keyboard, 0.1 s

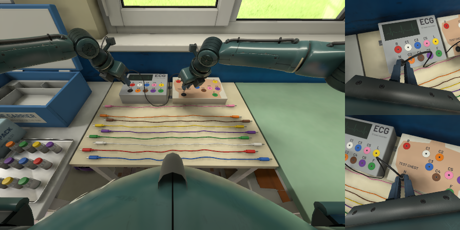R 60 336 465, -23 87 43, 87 0 49, 11. L -203 316 470, 21 88 43, 90 0 -43, 11. Base. Head 0 49. Camera 430, 0 75 66, 100 0 0

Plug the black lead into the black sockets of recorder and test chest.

R> f3 x10 L> f3 x11
